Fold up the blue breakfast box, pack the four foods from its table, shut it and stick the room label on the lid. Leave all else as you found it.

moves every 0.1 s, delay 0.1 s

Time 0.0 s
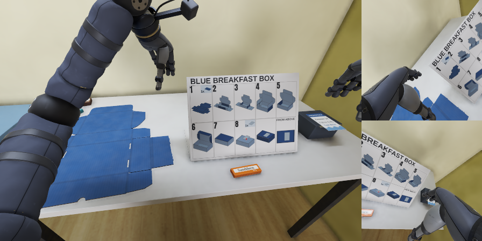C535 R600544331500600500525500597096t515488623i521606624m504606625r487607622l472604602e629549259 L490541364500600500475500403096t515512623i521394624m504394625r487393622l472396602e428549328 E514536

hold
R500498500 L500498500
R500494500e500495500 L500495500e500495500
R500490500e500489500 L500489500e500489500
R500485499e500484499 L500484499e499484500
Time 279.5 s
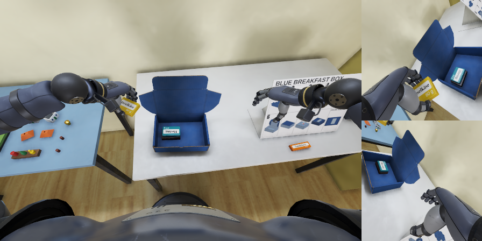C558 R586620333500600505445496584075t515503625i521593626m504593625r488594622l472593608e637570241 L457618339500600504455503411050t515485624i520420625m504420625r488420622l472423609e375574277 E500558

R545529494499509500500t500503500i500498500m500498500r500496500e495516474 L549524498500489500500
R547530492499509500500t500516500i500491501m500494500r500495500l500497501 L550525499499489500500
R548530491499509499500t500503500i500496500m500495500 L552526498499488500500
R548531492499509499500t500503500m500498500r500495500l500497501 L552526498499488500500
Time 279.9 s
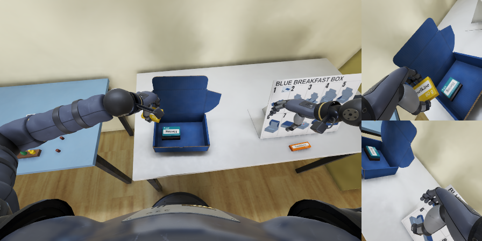C558 R607633329500600503457497590059t515513625i521586626m504588625r488589622l472590609e635577229 L480629338500600502471502404050t515485624i520420625m504420625r488420622l472423609e395591291 E500558

R548531492499509500500t500511499i500493500m500495500 L552526498499488500500e556530520
R548530492499509500500t500500499i500497500r500496500l500496500 L552526499500488500500e558525516
R548530492498509500500t500498500i500501500m500499500 L551526499500488500500e558523510
R547530493499509500500t500495500i500499499m500498500r500498500l500500499 L549527498499489500500e557521505
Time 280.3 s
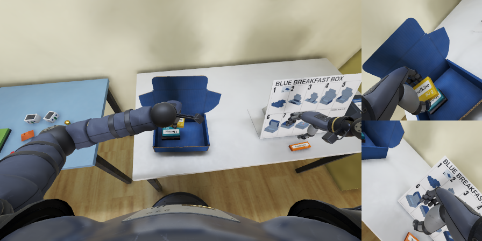C558 R628646326500600501470498595056t515514624i521584626m504584625r488584622l473585609e632582225 L503641338500600501490501401050t515485624i520420625m504420625r488420622l472423609e421603298 E500558

R546529493499508499500t500503500i500499500m500499500r500497500l500498500 L541531500499491500500e548517499
R544527493499508499500t500501500i500499500r500498500 L531536502500493499500e536514494
R533521495499506500500t500502500i500498500m500499500r500498500l500497500 L518539504500495499500e522511492
R521514496500504500500t500510499i500493500m500497500 L507540505e511510491
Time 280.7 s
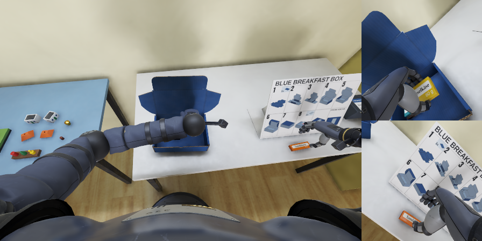C558 R647658323499600500481500598054t515514624i521583626m504583625r488582622l473583609e629587228 L517657338500600500501500400050t515485624i520420625m504420625r488420622l472423609e437610296 E500558

R510506498500502499500t500501500i500499500m500499500 L500539505e505508492
Rt500496500i501500500m500498500 L498536504e504507492
Ri500501500 L499528503e503505494
L500520501
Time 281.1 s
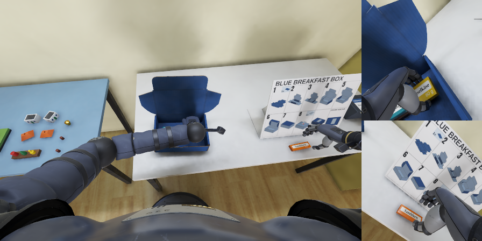C558 R650660322500600500483500599051t515514624i521580626m504581625r488581622l473583609e629588228 L518672340500600499501499400050t515485624i520420625m504420625r488420622l472423609e440613293 E500558

L499512501
L499507500t500483497i500508499m500507499
L499504499t500493499i500503500m500503500r500501500
Lt500501500i500499500m500499500r500499500l500499500
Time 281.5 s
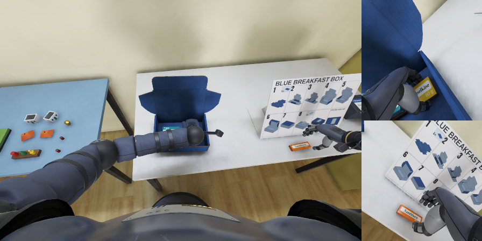C558 R650660322500600500483500599052t515513624i521580626m504580625r488581622l473583609e629588228 L518676340500600500501500400050t515485624i520420625m504420625r488420622l472423609e441614291 E500558

R500500500 Lt500502500i500498500m500498500r500498500l500498500
Lt500502500i500497500m500497500r500496500l500496500
Lt500502500r500497500
Lt500502500i500498500m500498500l500497500
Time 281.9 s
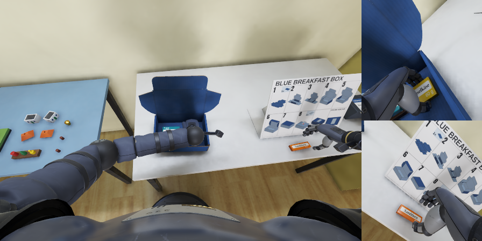C558 R650660322500600500483500599052t515513624i521580626m504580625r488581622l473583609e629588228 L518676340500600500501500400057t515489624i520416625m504417625r488416622l472419609e441614291 E500558

Lt500506500i500496500m500496500r500496500l500490500
Ll500491500
Lr499497500
Lm500499500
L500496500
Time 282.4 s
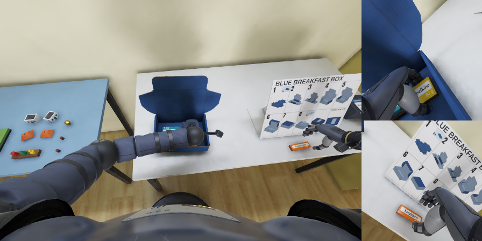C558 R650660322500600500483500599052t515513624i521580626m504580625r488581622l473583609e629588229 L517676340500600500501500400065t515493624i521413625m504413625r488412622l472410609e441614291 E500558

L500491500
L499480499
L499467498
L499455496e493490511
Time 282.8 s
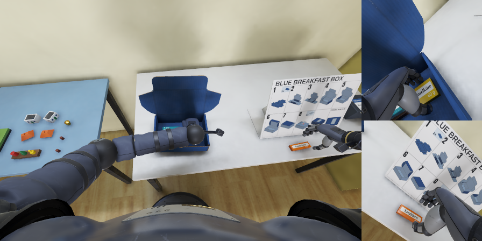C558 R650660322500600500483500599052t515513624i521580626m504580625r488581622l473583609e629588228 L517670339500600500501500400066t515494624i521413625m504413625r487412622l472410609e439612293 E500558

L497447494500501500500e492487514
L487447494500503501500e483486512
L476450496500505501500m500499500e473484510
L466454499500508500500e463482508
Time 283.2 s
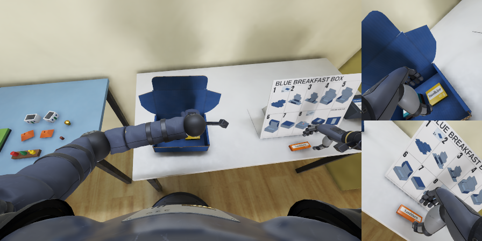C558 R650660322500600500483500599052t515513624i521580626m504580625r488581622l473583609e629588229 L513647337500600501498501400066t515494624i521413625m504413625r487412622l472410609e431606298 E500558

L460458501500510500500t500501500r500499500e456480505
L457460501501510501500e454478501
L457460501501510501500i500499500l500499500e454475498
L456463502500510500500
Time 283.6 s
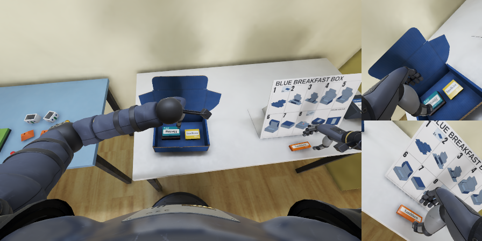C558 R650660322500600500483500599052t515513624i521580626m504580625r488581622l473583609e629588228 L496628337500600502484502401067t515494624i521413625m504412625r487412622l472410609e411597299 E500558

L453467502500511500500m500499500
L449474502500512501500
L445483501501513501500t500501500r500499500
L443491501501513500500
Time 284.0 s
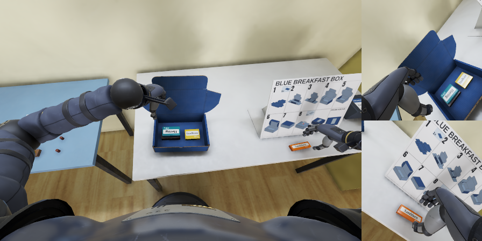C558 R650660322500600500483500599052t515513624i521580626m504580625r488581622l473583609e629588228 L472615339499600503464503407068t515495624i521412625m504411625r487411622l472409609e388584288 E500558

L442499501501513500500i500499500
L444504502501513500500e461464453
L448506502500512500500
L459505502500509500500
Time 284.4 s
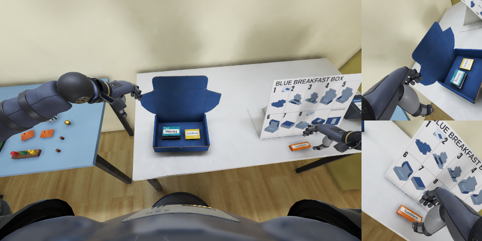C558 R650660322500600500483500599052t515513624i521580626m504580625r488581622l473583609e629588229 L450615340500600505449504414069t515495624i521411625m504411625r487411622l472409609e370570269 E500558

L473503502501506500500
L487502501
L496501500500501500500
hold
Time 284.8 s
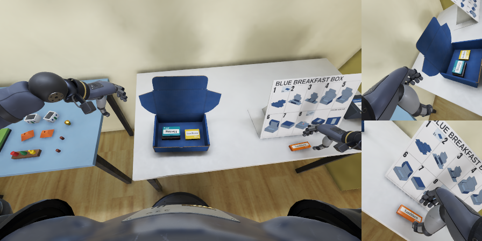C558 R650660322500600500483500599052t515513624i521580626m504580625r488581622l473583609e629588229 L440616340501600505442505419069t515495624i521411625m504411625r487411622l472409609e367566263 E500558

hold
R500510501t500501500r500499500
R499520502i500499500l500499500
R499525502m500499500
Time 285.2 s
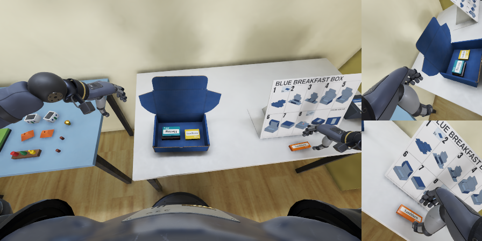C558 R650663322500600500483500599052t515514624i521580626m504580625r488581622l473583609e628591230 L439616340501600505442505419069t515495624i521411625m504411625r487411622l472409609e367566263 E500558

R500526502
R500524501
R500519500
R500514500
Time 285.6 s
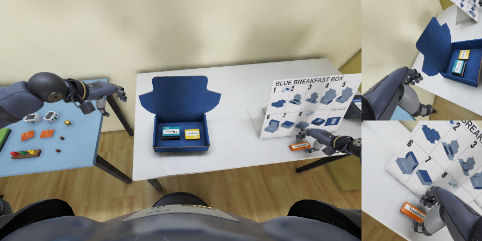C558 R650674323500600500483500599050t515514624i521579626m504580625r488581622l472582609e624598234 L439616340500600505442505419069t515495624i521411625m504411625r487411622l472409609e367566263 E500558

R499510500
R500505500
hold
R500500500500499500500
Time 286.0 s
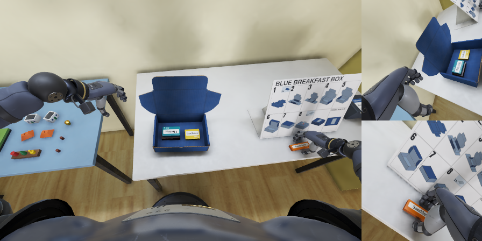C558 R650677323500600500483500599050t515514624i521579626m504580625r488581622l472582609e623599235 L440616340501600505442505419069t515495624i521411625m504411625r487411622l472409609e367566263 E500558

Rt500504500i500496500m500496500r500496500l500495500
Rt500505500i500495500m500495500r500495500l500494500
Ri500495500m500495500r500495500
Ri500498500m500499500r500497500
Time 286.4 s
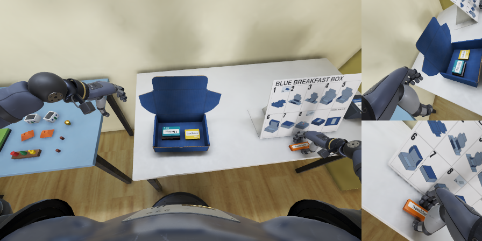C558 R650677323500600500482500598043t515518624i521575626m504575625r488576622l472577609e623599235 L440616340501600505442505419069t515495624i521411625m504411625r487411622l472409609e367566263 E500558

Rt500508499i500495499m500498499
Rt500502500i500498500m500499500
Rt500507499i500495499m500497500r500493500l500494500
Rt500502500i500496500m500496500r500494500
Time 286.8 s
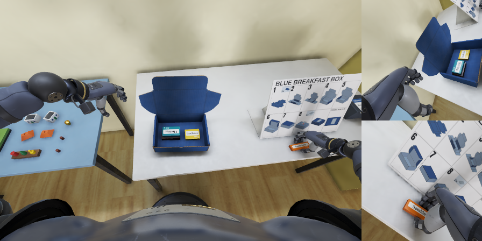C558 R650677323500600500482500598035t515523624i521571625m504573625r488574622l472576609e622599235 L440616340501600505442505419069t515495624i521411625m504411625r487411622l472409609e367566263 E500558

Rt500503500m500496500r500495500
Rt500498500i500501500m500501500r500497500l500497500
Rt500506499i500498499m499500500
Rt501514497i500494498m500498499
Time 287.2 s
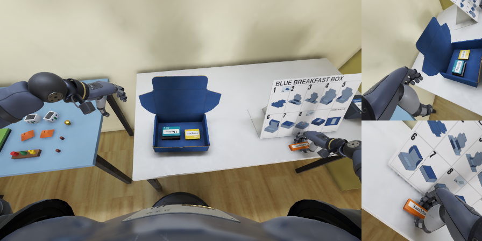C558 R650677323500600500482500598031t515524624i521569625m504571625r488568622l472569609e623599235 L440616340501600505442505419069t515495624i521411625m504411625r487411622l472409609e367566263 E500558

Rt501518496i500491498m500495499r500498499l500498500
Rr500495498
Rt501516496i500489498m500496500l500498500
Ri500488497m500496499r500496499l500498500
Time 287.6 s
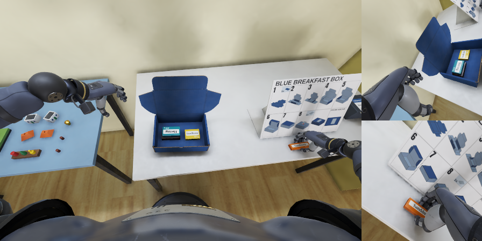C558 R650677323500600500482500598025t516528624i521568625m504568625r488567622l472567609e622599235 L440616340501600505442505419069t515495624i521411625m504411625r487411622l472409609e367566263 E500558

R500499500r500497499
R500496499t500517495
R500490499
R500482500
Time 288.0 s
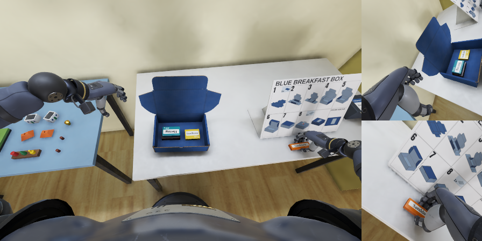C558 R649676323500600500482500598025t516527624i521568625m504568625r487567621l472565609e623598234 L439616340500600505442505419069t515495624i521411625m504411625r487411622l472409609e367566263 E500558

R500474500
R500470500
R500470500
R500476500
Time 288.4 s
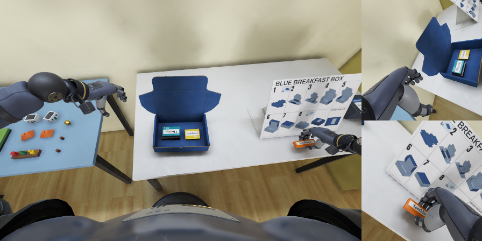C558 R650665323500600500482500598025t516527624i521568625m504568625r487567621l472565609e628591230 L440616340501600505442505419069t515495624i521411625m504411625r487411622l472409609e367566263 E500558

R500484500
R500491500e504492499
Re503495500
R500500500
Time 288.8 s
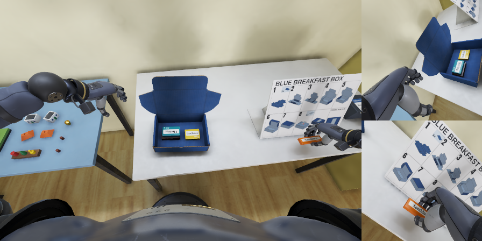C558 R650659323500600500482500598025t516527624i521568625m504568625r487567621l472565609e630588229 L440616340501600505442505419069t515495624i521411625m504411625r487411622l472409609e367566263 E500558

hold
hold
Le501506499
Le503513498
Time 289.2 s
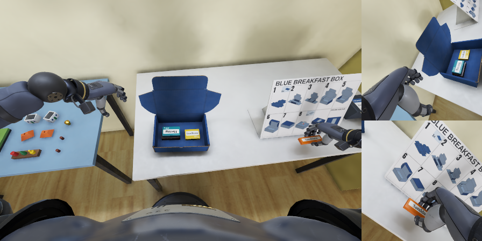C558 R649658323500600500482500598025t516527624i521568625m504568625r487567621l472565609e630588229 L439616340500600505442505419069t515495624i521411625m504411625r487411622l472409609e367567263 E500558

Le504517497
Le504517497
Le505519497
Le507522497
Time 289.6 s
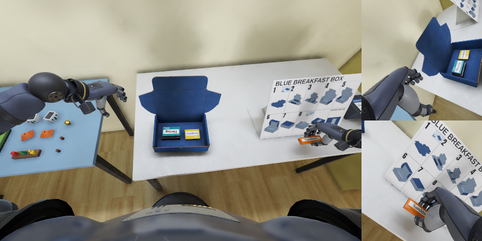C558 R649659323500600500482500598025t516527624i521568625m504568625r487567621l472565609e629588229 L439616340501600505442505419069t515495624i521411625m504411625r487411622l472409609e369574261 E500558

Le508524497
Le511526498
Le512527498
hold
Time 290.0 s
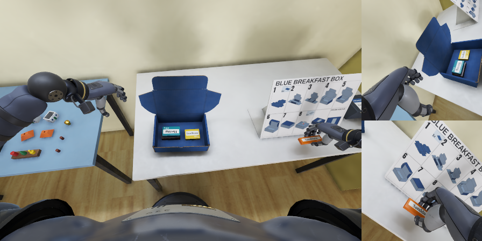C558 R649659323500600500482500598025t516527624i521568625m504568625r487567621l472565609e630588229 L439616340501600505442505419069t515495624i521411625m504411625r487411622l472409609e373586260 E500558

Le504507500
hold
Rt499517495i499489497r501498500
hold
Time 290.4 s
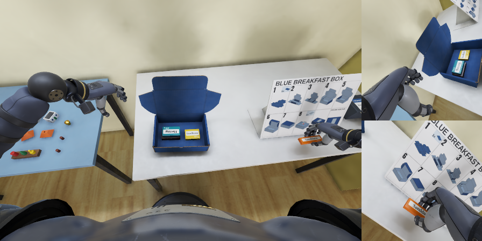C558 R649659323500600500482500598025t516527624i521568625m504568625r487567621l472565609e629588229 L440616340501600505442505419069t515495624i521411625m504411625r487411622l472409609e374587260 E500558

R499500500 L500500501
R492499500500501500500 L499497506499499498500
R483498501 L498494514498498496500t500499500i500501500r500502500l500502500
R468496504500501500500 L497488526495496491500t500494500i500504500m500501500
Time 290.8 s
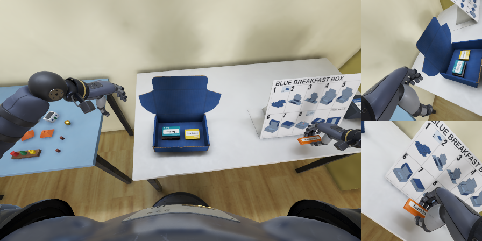C558 R646658323500600500483500599025t515528624i521568625m504568625r488567622l472565609e630587228 L439615343503600504443505418069t515495624i521411625m504411625r487411622l473410609e375588262 E500558

R453495505500501500500 L496484537493494487500t500497500m500503500r500502500l500502500
R445494506500502500500 L497486542492492483500t500496500m500502500r500503500l500502500
R442494506500502500500 L499492539490490481500t500491500i500506501m500504500r500505500l500504500
R441494505500502500500 L503502530490489480500t499500500i500501500m500501500r500504500
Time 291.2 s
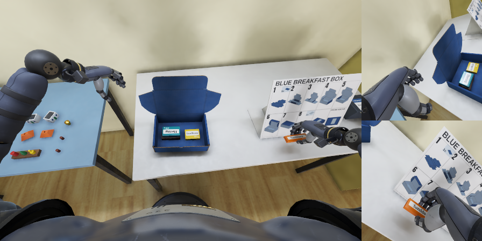C558 R626656325500600500485500599025t515528624i521568625m504568625r488567622l472565609e630587226 L439610357524597494453506412061t515490624i521415625m504414625r487414622l473413609e383592274 E500558

R441493505500502501500 L508512520490489479500t500495500i500504500m500503500r500504500l500504500
R441493505500502501500e482530505 L510518512490490479500t500499500
R442493506500502500500 L510520508490490481500t500497500i500502500m500501500r500503500
R442494506500502500500 L508517506493492486500t500491499i500505500m500503500
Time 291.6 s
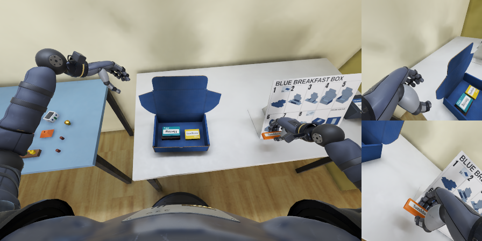C558 R600654328500600500488500599025t515528624i521568625m504568625r488567622l472565609e622599228 L444615366555582485469503405053t515486624i520420625m504417625r487419622l473417609e389599276 E500558

R441494506 L505511504496495491500t500499500i500501500m500501500r500501500
R441494506500502501500 L502505501498497496500t500502500m500503500
R442494505 L501501500499499499500t500505500
R442494505500502500500 Lm500502500
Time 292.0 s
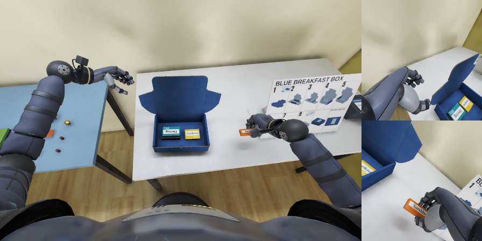C558 R574651331499600500491500600025t515528624i521568625m504568625r488567622l472565609e610613236 L446619367565574484476500403049t515484624i520421625m504419625r487420622l473418609e391601276 E500558

R441493506 Lt500501500
R441493506500502500500
R441494505
R441495505500501500500
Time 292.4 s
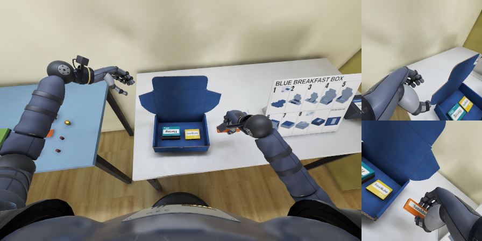C558 R548648334500600500494500600025t515528624i521568625m504568625r488567622l472565609e591624247 L446619367565574483475500403050t515486624i520421625m504420625r487420622l473418609e392601276 E500558

R442496506500502500500
R444502506500503500500t501517495r500497499
R447509506e467504520
R464523506500501500500e484500514
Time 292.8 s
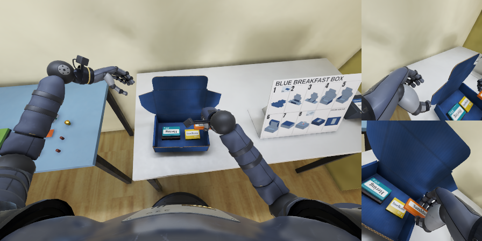C558 R520649337500600500497500600025t515528624i521568625m504568625r488567622l472565609e573628258 L446619367565574484476500403050t515486624i520421625m504420625r487420622l473418609e392601276 E500558

R483535506e494501501
R495539505e498502494
R500537503e500502493
R501529501e502501494
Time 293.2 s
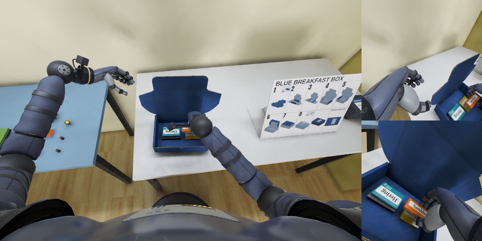C558 R515663339500600499498501600025t515528624i521568625m504568625r488567622l472565609e570629257 L446619367565574484476500403050t515486624i520421625m504420625r487420622l473418609e391601276 E500558

R501521500e505499499
R501513500e506498502
R501507501e503499501
R500503500
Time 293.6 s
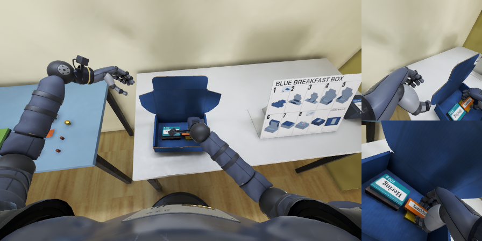C558 R515671340500600500498500600025t515528624i521568625m504568625r488567622l472565609e572628257 L446619367565574484475500403050t515486624i520421625m504420625r487420622l473418609e392601276 E500558

Rt501514496i500491498r500498500
Rt500505499i500497500m500499500r500499500
Rt500499500i500501500m500501500r500501500l500501500
Rt500498500i500502500m500502500r500502500l500502500
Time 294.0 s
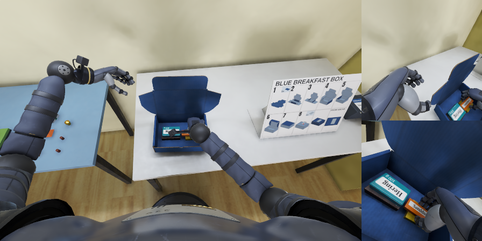C558 R515672340500600500498500600026t515527624i521568625m504568625r488567622l472565609e572628257 L446619367565574483475500403050t515486624i520421625m504420625r487420622l473418609e392601276 E500558

Rt500498500m500502500r500502500l500503500
hold
Rt500498500i500502500m500502500r500503500l500503500
Rt500493500i500505500m500505500r500508500l500511500
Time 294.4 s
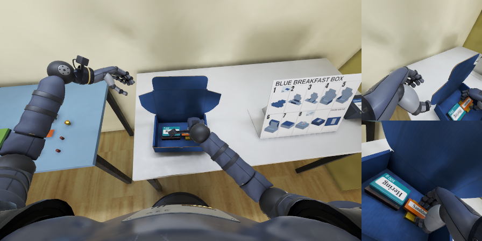C558 R515672340500600500498500600031t515525624i521570625m504570625r488570622l472568609e572628257 L446619367565574483475500403050t515486624i520421625m504420625r487420622l473418609e392601276 E500558

Ri500505500m500505500
hold
Ri500502500m500502500r500501499
hold
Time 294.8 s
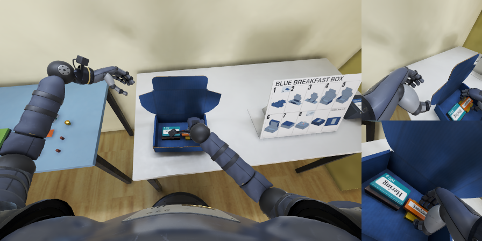C558 R515672340500600500498500600043t515518624i521576625m504576625r488577622l472579609e572628257 L446619367565574483475500403050t515486624i520421625m504420625r487420622l473418609e392601276 E500558

hold
R500496500
R500490500
R501478499
R501466497
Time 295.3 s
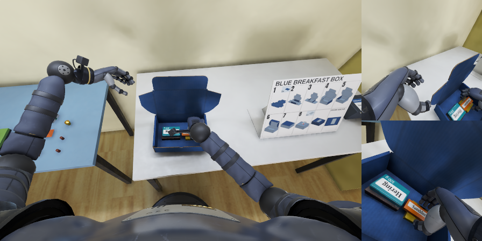C558 R515668340500600500498500600043t515518624i521576625m504576625r488577621l472579609e572628258 L446619367565574483475500403050t515486624i520421625m504420625r487420622l473418609e392601276 E500558

R499456493500501500500
R498449489t500499500e498498509
R494448481500500500500e499497511
R491450476501499501500t500497500i500502500m500502500r500502500l501502500e503495516
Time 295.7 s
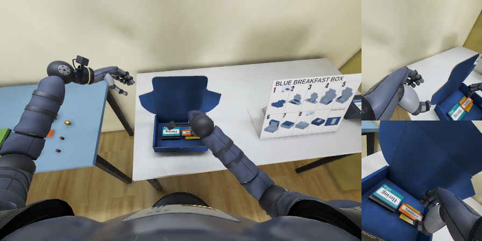C558 R514648336500600500499500600044t515518624i521576625m504576625r488577621l472579609e572627261 L446619367565574483475500403050t515486624i520421625m504420625r487420622l473418609e392601276 E500558

R496450486502499505500e504495517
R504448501503500509500t500497500i500503500m500503500r500503500l500503500e502494517
R510448513504499511500t500497500i500503500m500503500l500503500
R513449520505499511500t500497500i500503500m500503500r500503500l500503500
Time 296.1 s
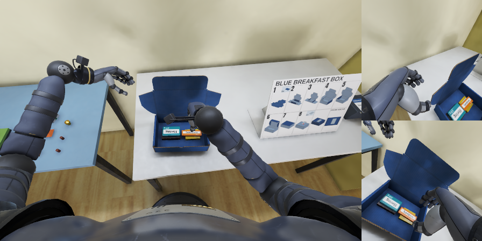C558 R513625332490599505498495600050t515514624i521579625m504579625r488580621l473582609e573625268 L446619367565574484475500403050t515486624i520421625m504420625r487420622l473418609e392601276 E500558

R514449523505499512500t500497500i500503500m500503500r500503500l500503500
R513450523505499512500t500497500i500503500m500503500r500503500
R516455527505499511500t500497500i500503500m500503500r500503500l500502500
R519462533505499509500
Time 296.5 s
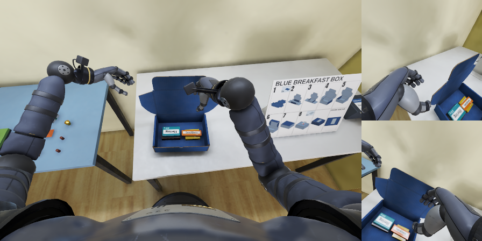C558 R519603343472595512498487599057t515511624i521583625m504583625r488583621l472585609e573620278 L446619367565574484476500403050t515486624i520421625m504420625r487420622l473418609e392601276 E500558

R523476540503500505500l500501500
R525489542501500502500
R520495534
R513498522
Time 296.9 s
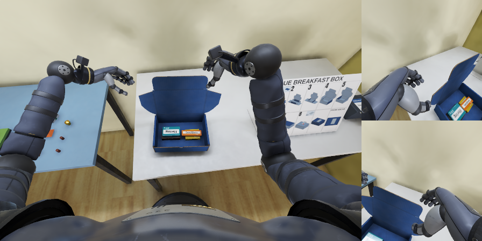C558 R529594360466593515498483599060t515509624i521584625m504584625r488585621l472587609e577614286 L446619367565574484476500403050t515486624i520421625m504420625r487420622l473418609e392601276 E500558

R506500510
hold
hold
hold
